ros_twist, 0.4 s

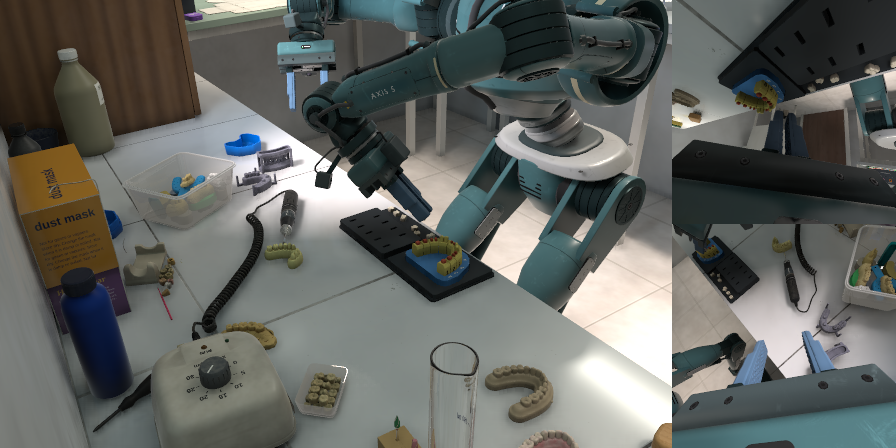R 396 -181 142, 32 54 -77, 86 -51 0, 50. L 404 190 73, -43 53 -73, -78 -62 0, 5. Base. Camera 895 838 515, -41 -77 -49, -87 50 -6

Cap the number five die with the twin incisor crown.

right_twist: {linear: {x: 0.000, y: 0.000, z: 0.000}, angular: {x: 0.00, y: 0.00, z: 0.00}}
right_gripper: {position: 0.050}
left_twist: {linear: {x: -0.030, y: 0.075, z: 0.000}, angular: {x: 0.01, y: 0.00, z: -1.18}}
left_gripper: {position: 0.000}
cmd_vel: {linear: {x: 0.000, y: 0.000}, angular: {z: 0.000}}
